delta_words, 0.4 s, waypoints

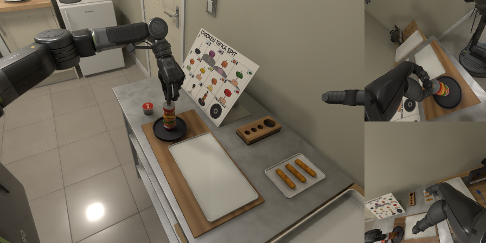R 239 171 207, -26 57 78, 95 29 10, 96, tips 15 -12 123, 21 106 124, 4 106 125, -13 107 122, -28 104 102. L -42 480 628, 1 100 1, -50 0 87, 23, tips 17 -28 125, 24 -66 126, 6 -66 125, -10 -43 56, -22 -41 51. Camera 675, 1 70 72, 100 -2 0

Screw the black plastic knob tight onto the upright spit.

R down 1 tipaway 0 L right 1 near 2 cw 21 tipleft 1 close 14t498489497i499507498m500505498r500500500l501501501
